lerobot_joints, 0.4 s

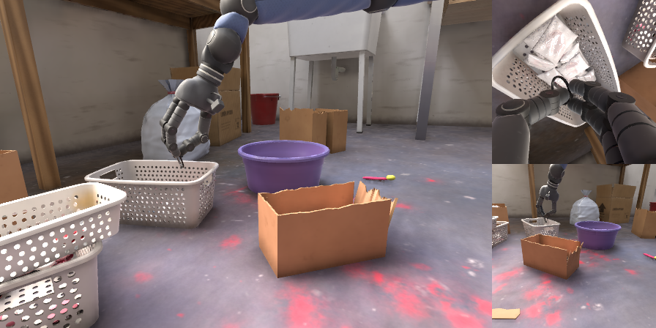R joints 85 34 -97 50 -53 -11 79, 1137 -466 177, 48 -10 -87, 80 45 39, 0, tips 0 -18 176, 15 2 177, -15 1 177. Torso joints 14. Camera 1135 235 309, -23 -94 -26, -97 25 -3
{"j1.pos": 84.9, "j2.pos": 34.3, "j3.pos": -97.0, "j4.pos": 49.7, "j5.pos": -53.0, "j6.pos": -10.9, "j7.pos": 78.8, "grip.pos": 0, "thumb_x.pos": 0.0, "thumb_y.pos": -18.1, "thumb_z.pos": 175.5, "index_x.pos": 15.2, "index_y.pos": 1.7, "index_z.pos": 177.0, "middle_x.pos": -15.2, "middle_y.pos": 1.4, "middle_z.pos": 177.1, "t1.pos": 13.9}

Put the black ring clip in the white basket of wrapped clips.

{"j1.pos": 81.4, "j2.pos": 31.8, "j3.pos": -98.9, "j4.pos": 44.5, "j5.pos": -47.4, "j6.pos": -9.7, "j7.pos": 76.6, "grip.pos": 0, "thumb_x.pos": 0.0, "thumb_y.pos": -11.1, "thumb_z.pos": 173.1, "index_x.pos": 15.2, "index_y.pos": -2.7, "index_z.pos": 174.9, "middle_x.pos": -15.2, "middle_y.pos": -3.5, "middle_z.pos": 174.8, "t1.pos": 13.3}
